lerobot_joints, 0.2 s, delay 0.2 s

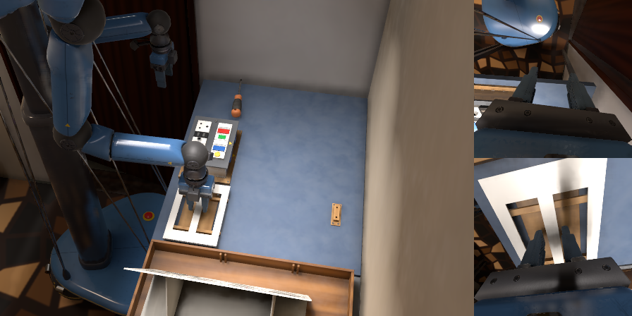R joints 8 -20 103 0 -84 97, 299 -248 852, 0 0 -100, 96 -27 0, 32. L joints 3 -36 130 0 -94 -24, 215 223 948, 0 0 -100, 36 93 0, 53. Torso joints 833. Base. Camera 319 -1262 2214, 6 66 -75, 100 -9 0
{"right_j1.pos": 8.2, "right_j2.pos": -20.0, "right_j3.pos": 103.5, "right_j4.pos": -0.2, "right_j5.pos": -83.6, "right_j6.pos": 97.3, "right_grip.pos": 34, "left_j1.pos": 2.8, "left_j2.pos": -36.0, "left_j3.pos": 129.8, "left_j4.pos": -0.1, "left_j5.pos": -94.1, "left_j6.pos": -23.9, "left_grip.pos": 56, "t1.pos": 832.9, "forward.pos": 0.0, "left.pos": 0.0, "turn_left.pos": 0.0}

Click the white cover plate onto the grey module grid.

{"right_j1.pos": 8.2, "right_j2.pos": -19.9, "right_j3.pos": 102.9, "right_j4.pos": -0.2, "right_j5.pos": -83.1, "right_j6.pos": 97.3, "right_grip.pos": 34, "left_j1.pos": 2.8, "left_j2.pos": -36.0, "left_j3.pos": 129.8, "left_j4.pos": -0.1, "left_j5.pos": -94.1, "left_j6.pos": -23.9, "left_grip.pos": 56, "t1.pos": 832.9, "forward.pos": -0.1, "left.pos": 0.0, "turn_left.pos": 0.0}
